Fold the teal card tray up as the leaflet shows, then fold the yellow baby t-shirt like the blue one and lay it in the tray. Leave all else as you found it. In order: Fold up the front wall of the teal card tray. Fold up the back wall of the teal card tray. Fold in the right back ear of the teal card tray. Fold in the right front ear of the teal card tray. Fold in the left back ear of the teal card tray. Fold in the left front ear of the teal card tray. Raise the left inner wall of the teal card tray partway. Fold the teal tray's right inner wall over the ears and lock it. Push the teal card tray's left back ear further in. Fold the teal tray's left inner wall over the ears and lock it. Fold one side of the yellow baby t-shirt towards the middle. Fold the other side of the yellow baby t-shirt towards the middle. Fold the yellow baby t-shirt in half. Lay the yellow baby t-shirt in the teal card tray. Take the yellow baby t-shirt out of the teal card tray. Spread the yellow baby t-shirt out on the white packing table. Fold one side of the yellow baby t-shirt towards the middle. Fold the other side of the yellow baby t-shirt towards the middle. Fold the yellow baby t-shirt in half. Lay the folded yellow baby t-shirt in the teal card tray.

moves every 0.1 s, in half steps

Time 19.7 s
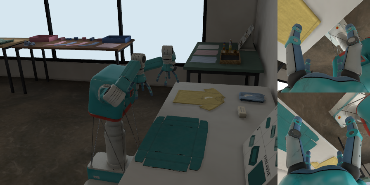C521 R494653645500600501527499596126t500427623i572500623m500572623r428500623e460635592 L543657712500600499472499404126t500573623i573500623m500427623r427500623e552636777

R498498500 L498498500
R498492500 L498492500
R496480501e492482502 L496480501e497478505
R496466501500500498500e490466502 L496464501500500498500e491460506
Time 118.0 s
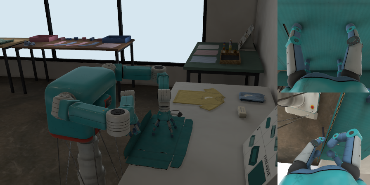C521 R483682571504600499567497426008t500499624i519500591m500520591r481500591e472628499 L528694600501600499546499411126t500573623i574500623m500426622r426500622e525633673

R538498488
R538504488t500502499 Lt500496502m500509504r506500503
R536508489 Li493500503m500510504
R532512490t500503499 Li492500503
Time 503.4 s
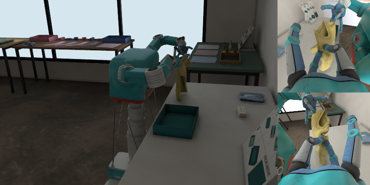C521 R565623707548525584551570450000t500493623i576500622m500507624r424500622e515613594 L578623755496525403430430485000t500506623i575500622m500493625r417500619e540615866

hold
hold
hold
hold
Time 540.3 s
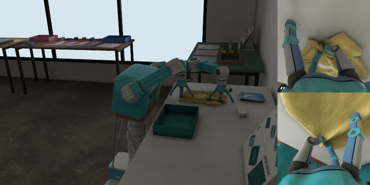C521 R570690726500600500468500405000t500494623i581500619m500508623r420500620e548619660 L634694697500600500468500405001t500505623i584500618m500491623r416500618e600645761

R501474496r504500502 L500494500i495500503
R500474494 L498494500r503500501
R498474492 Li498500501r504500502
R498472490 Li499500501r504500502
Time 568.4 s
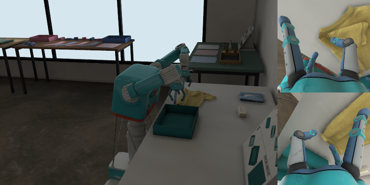C521 R557682689503600499596497472051t500468623i592500612m500532623r404500609e536618621 L582683759504600498596496471051t500532623i591500613m500468623r405500610e586631832

R522460488 L524462490i502500498
R529456483 L533460485
R535452477 L541458482
R537454476 L542458479i504500497
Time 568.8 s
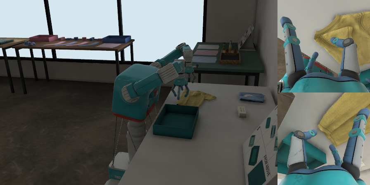C521 R562675687503600499596497472051t500468623i592500612m500532623r404500609e534616619 L588676756503600498596496471051t500532623i590500614m500468623r405500610e587629829

R525470485 L528470487
R509488496
Li503500497
Li503500497
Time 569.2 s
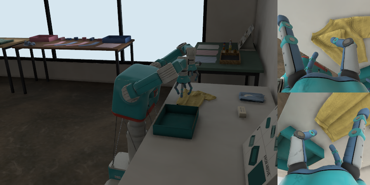C521 R567670684503600499596497472051t500468623i592500612m500532623r404500609e533615619 L593671754503600498596496471051t500532623i593500611m500468623r405500610e589629826

Rt500504500m500495500 L500498498t500496500m500504500
R506498499500502500500t500505500m500494500 L506498492t500495500m500505500
R516498498500504500500t500505500m500494500 L516498483502502500500t500495500m500505500e510496481
R526500496500506500500t500505500m500494500 L528500470502504501500t500495500m500505500e517496469
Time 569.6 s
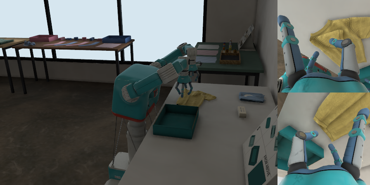C521 R568670684503600499596497471043t500472623i592500612m500528623r404500609e534616620 L594671753504600498596496471043t500528623i593500612m500471623r405500610e590628824

R532502494500508502500t500505500m500495500 L536500462500504502500t500495500m500505500
R535506493500508502500t500503499i504500497m500494498 L539500459500504500500t500494498m500508497r499500499
R537508493500510500500t500510496i502500498m500484493r504500503 L539502459500504500500t500498500m500503500
R535508493500510500500t500501500i503500497m500499500r499500500 L539504459500506500500t500494498i503500498m500509497
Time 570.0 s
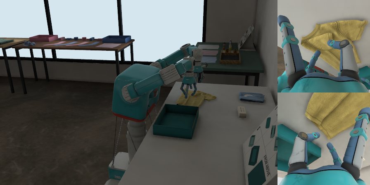C521 R576671682502600500593498464027t500479622i594500611m500519621r405500609e537618621 L603672744502600499595498468030t500522622i593500612m500479622r405500610e595629815

R533510494500510500500m500504502 L539504459500506500500t500501501i504500497m500498501
R533514494500510500500i502500498e511506512 L539506459500506500500m500498501r498500498
R532518494500512502500t500498501 L537508458500506500500
R528520495500512502500 L537510458500506500500
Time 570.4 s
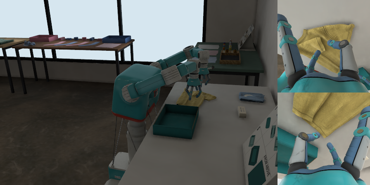C521 R583674681501600500591499458030t500478623i596500609m500522623r404500609e539620624 L611674736501600500593499464030t500522623i595500609m500479623r406500610e599631805

R525524494500512502500 L537514458500506500500r497500497
R519528495500512500500 L533518459500506502500
R514532497500510500500 L531522461500508500500
R510534498 L526530465498508500500r498500498
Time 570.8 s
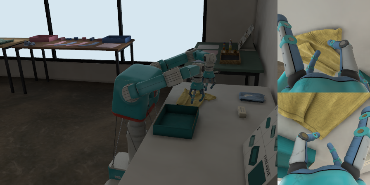C521 R589681680500600500586500449032t500478623i596500608m500522623r404500608e542624624 L620678726500600500591500459031t500522623i595500610m500478623r406500610e602634795

R508534498500502500500 L521540470498506500500
R504536501 L514546480
R502536500 L508550483500502498500
R500528500500502500500 L503542489
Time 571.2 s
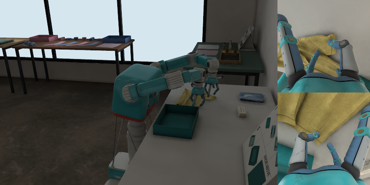C521 R590689679499600500586501448032t500478623i596500608m500522623r404500608e544628624 L623687721500600500590500456031t500522623i595500610m500478623r406500611e604640790

R498518500 L500530494500502500500
R498508500
L498502500
hold
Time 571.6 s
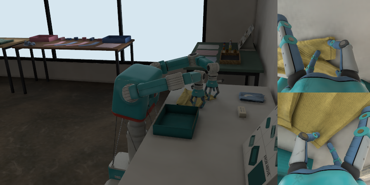C521 R590693679499600500585501448032t500478623i596500608m500522623r404500608e545630624 L624693719500600500589500455031t500522623i595500610m500478623r406500611e604642789

hold
R498498500 L498498500
R498500500 L498502500
R498504500 L498504500
R498504500 L498504500
